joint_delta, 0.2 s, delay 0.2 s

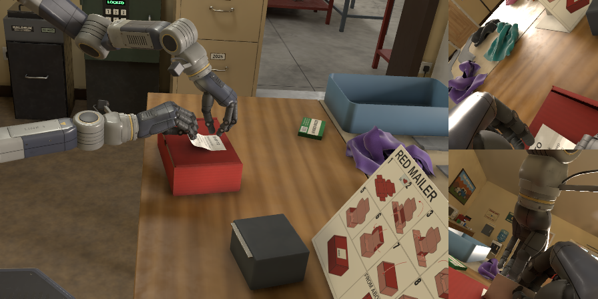R joints -16 -2 -6 93 -82 -8 89, 553 -35 116, 75 26 -61, 62 5 78, 0, tips 17 46 121, 21 54 125, 4 55 125, -13 51 121, -28 53 109. L joints 3 56 -53 64 28 -69 24, 622 -24 116, -2 1 -100, -94 35 2, 3, tips 15 -37 125, 21 -56 126, 4 -56 125, -12 -56 121, -28 -59 109. Torso joints 608. Base. Camera 447 -1111 675, 16 86 -49, 99 -13 9

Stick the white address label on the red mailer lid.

R494493507477294500709500t501517492i498478488m500492495r500500500 L498473495478483542499501t500500500i500499500r500500500l500500500 B500500500
